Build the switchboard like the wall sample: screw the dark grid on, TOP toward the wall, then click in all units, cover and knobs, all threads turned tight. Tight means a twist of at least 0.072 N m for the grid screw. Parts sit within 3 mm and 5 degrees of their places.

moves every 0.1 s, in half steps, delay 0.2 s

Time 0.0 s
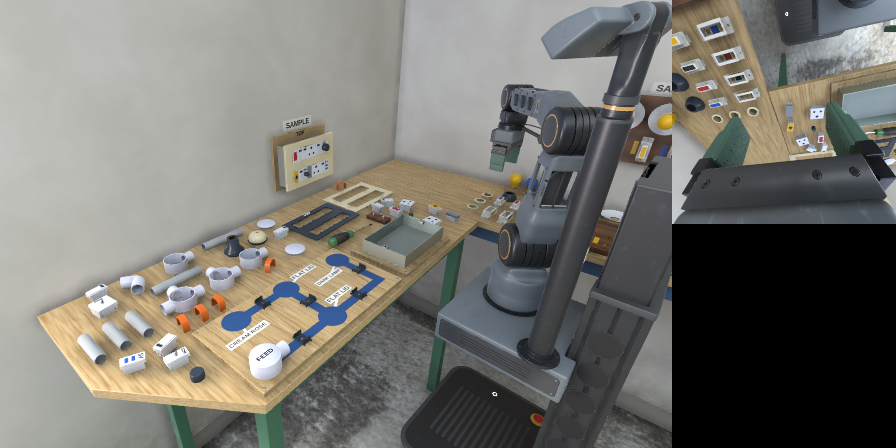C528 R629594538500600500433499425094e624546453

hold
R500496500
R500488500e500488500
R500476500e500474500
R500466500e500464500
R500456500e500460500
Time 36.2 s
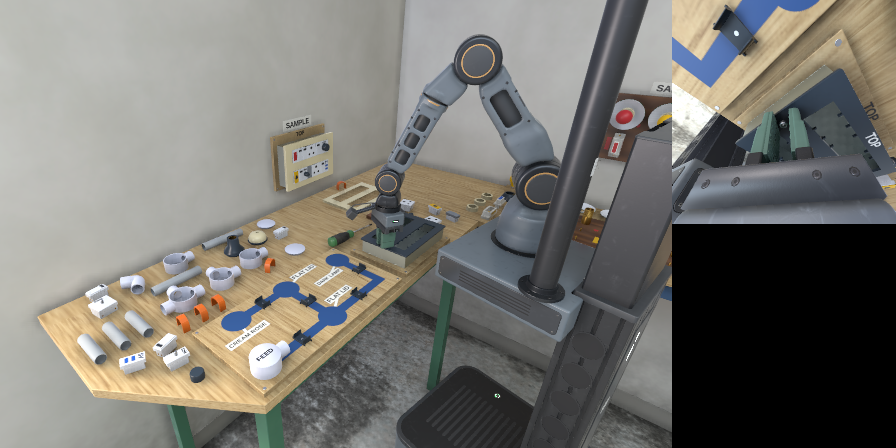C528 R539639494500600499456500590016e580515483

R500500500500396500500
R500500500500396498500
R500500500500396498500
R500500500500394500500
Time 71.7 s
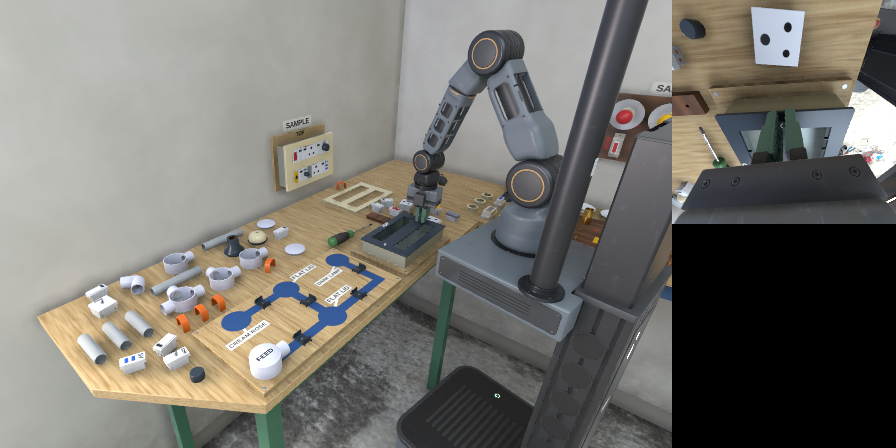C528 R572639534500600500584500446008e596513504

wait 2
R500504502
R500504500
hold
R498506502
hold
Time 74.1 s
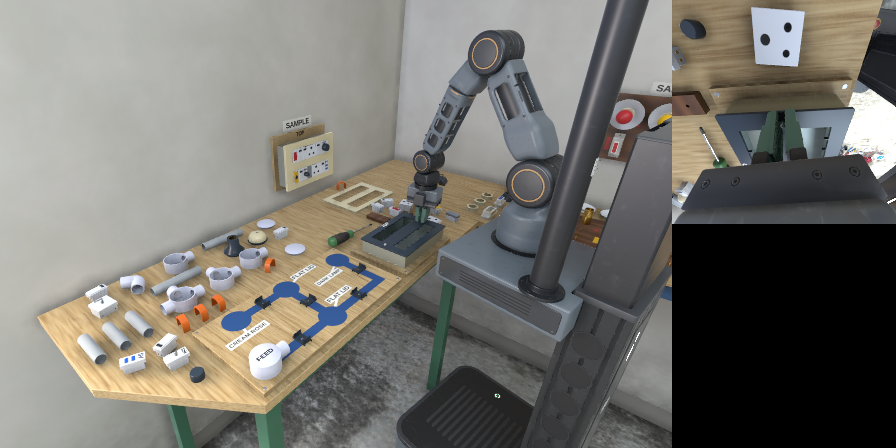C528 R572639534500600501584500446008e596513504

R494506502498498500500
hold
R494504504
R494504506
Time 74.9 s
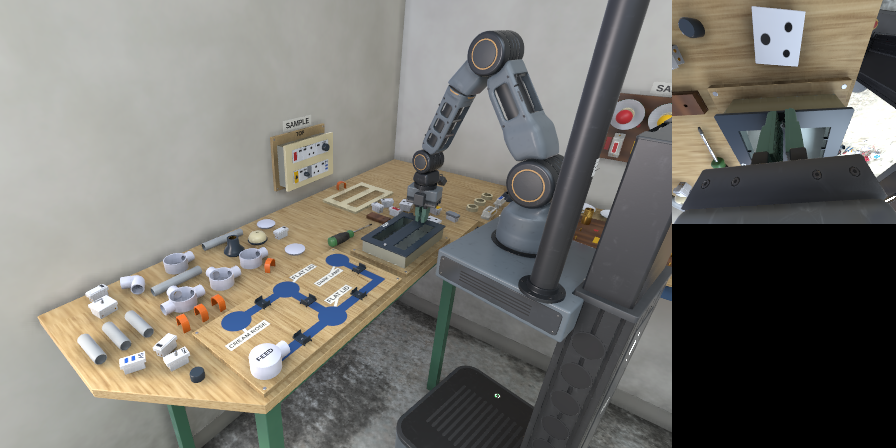C528 R572639534501600499585499447008e596514504

R502506502
R502506500
R502504498502502500500
hold
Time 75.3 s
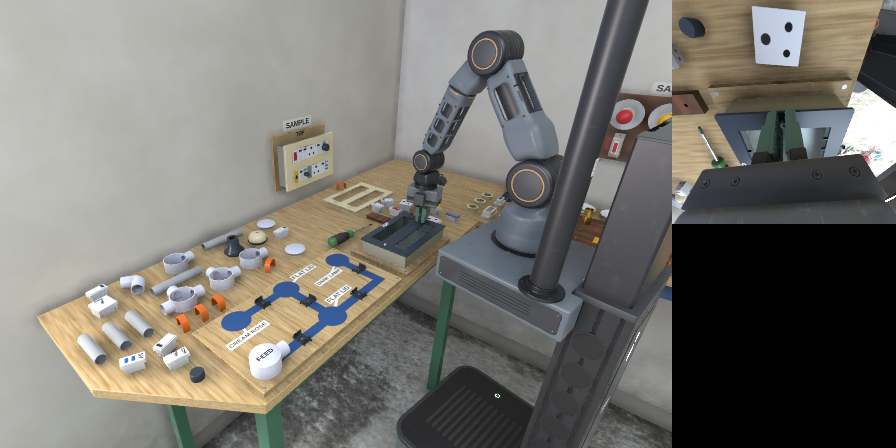C528 R572639534500600500585500447008e596513504

R502506496
hold
R504506498
R504506496
R506506494
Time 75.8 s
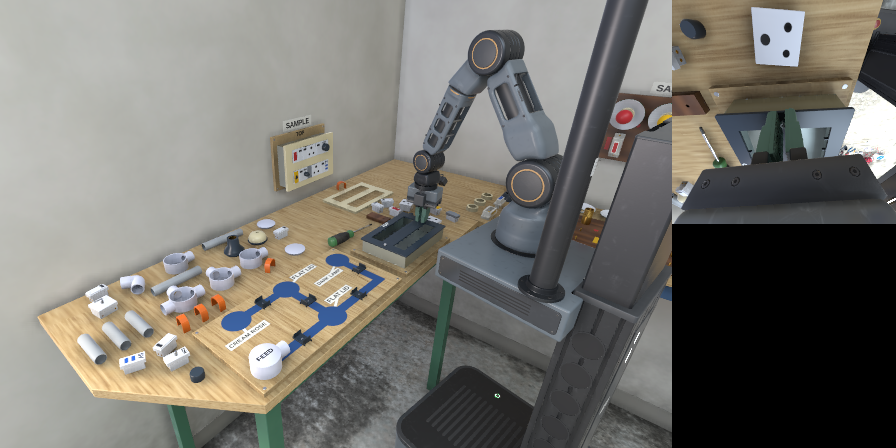C528 R572639534500600501584501446008e596513504

R508506492
hold
R508506488
R500500500500500500500
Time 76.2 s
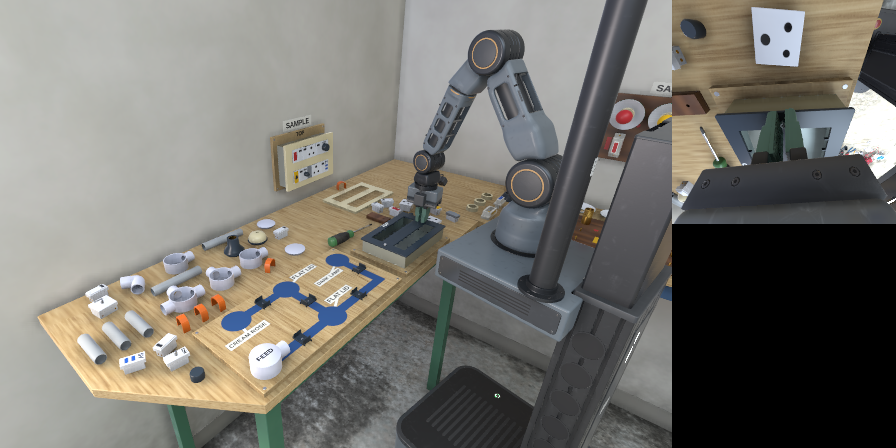C528 R572639534499600501584501446008e596513503

hold
hold
hold
hold
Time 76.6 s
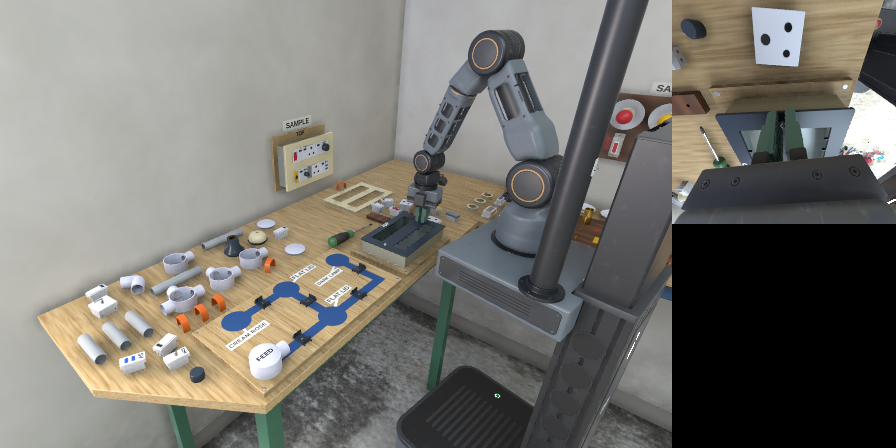C528 R572639534499600501584501446008e596513504

R502498498
R502496498
hold
hold
R500496500
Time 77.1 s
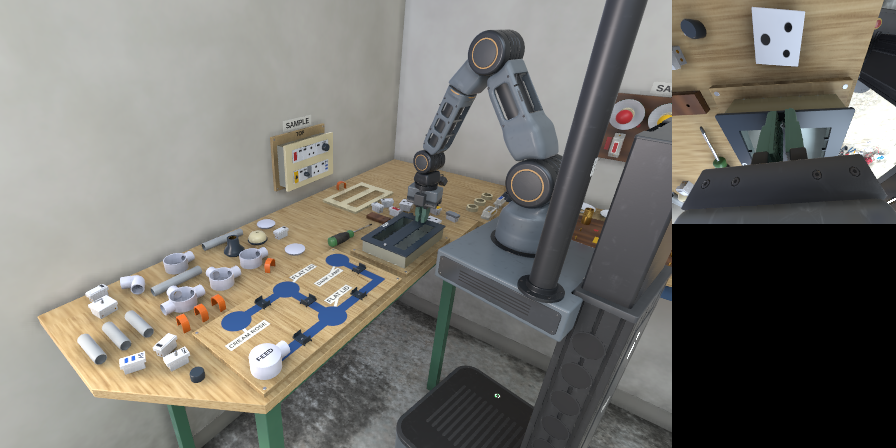C528 R572639534499600501584501446008e596513503

R500502500500508500500
R500502500500542500500
R500502500500580502500
R500500500498598502500
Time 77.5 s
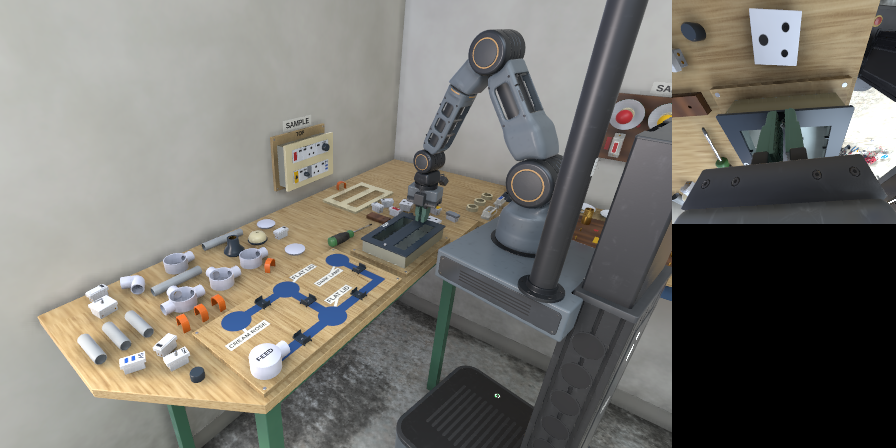C528 R572639534499600501576501435008e596513503

R502500500498602500500
R502500498498602500500
R502498498498600502500
R502498498498600502500
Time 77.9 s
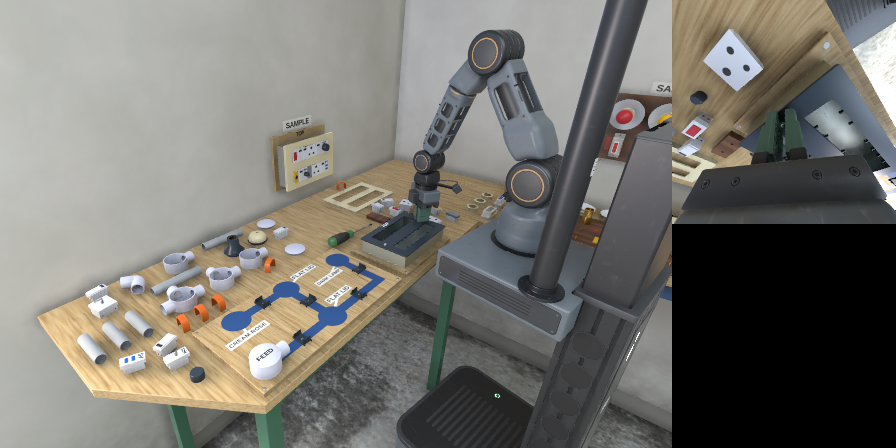C528 R571639534499600501509501400008e596513504

R502498498498602500500
R502498498498602500500
R502498496498602502500
R502498496498602502500
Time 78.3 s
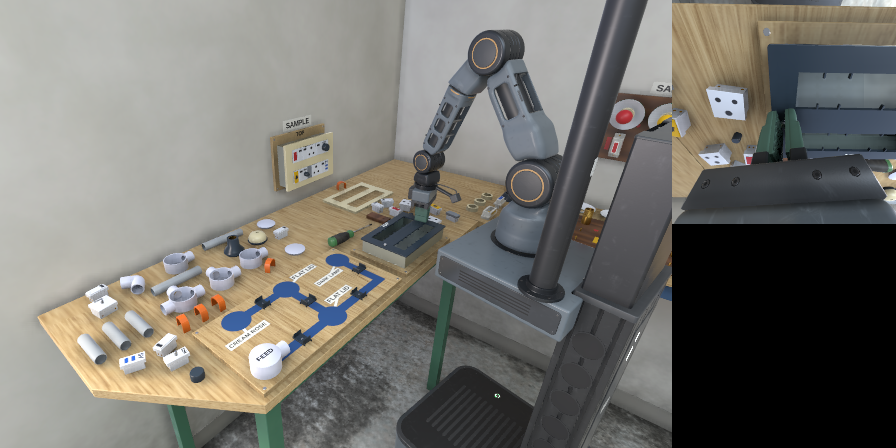C528 R571639534499600501445501417008e596513504

R502498496498600502500
R500498496498600502500
R500498496498602502500
R500498496498602502500
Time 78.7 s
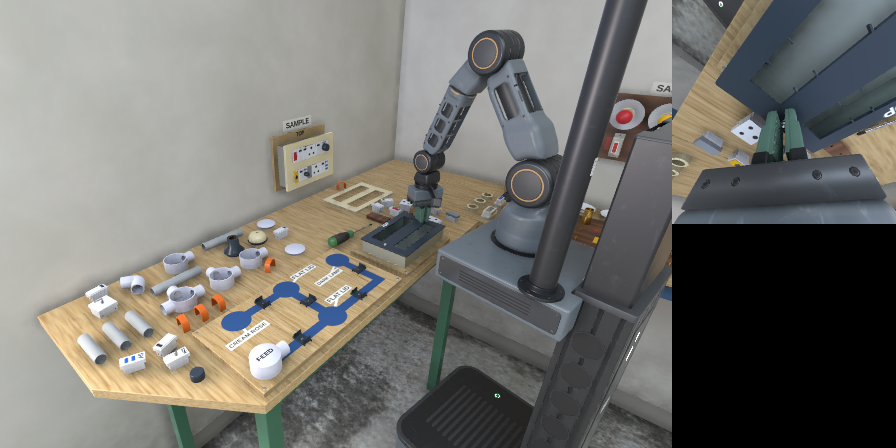C528 R572639534499600501401500488008e596513504

R500498496498602502500
R500498496500602502500
R500498496500602502500
R498498496500602502500
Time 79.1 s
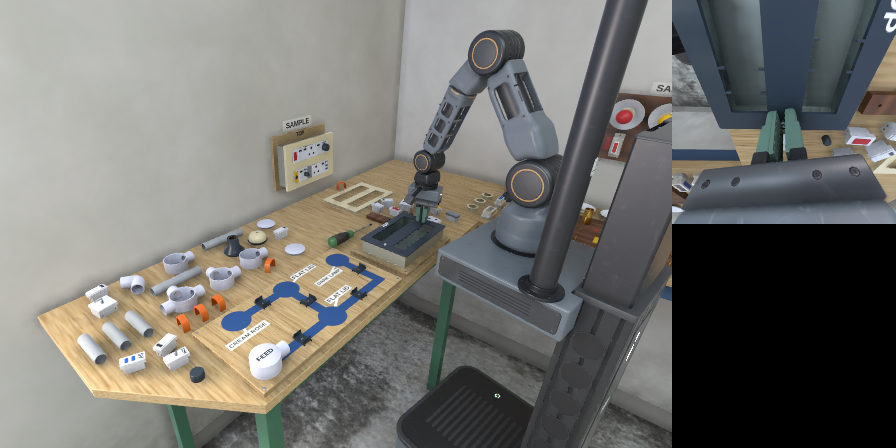C528 R572639534500600501416499554008e596513504

R498498496500602502500
R498498498500600502500
R498498498498600502500
R498498498500602502500
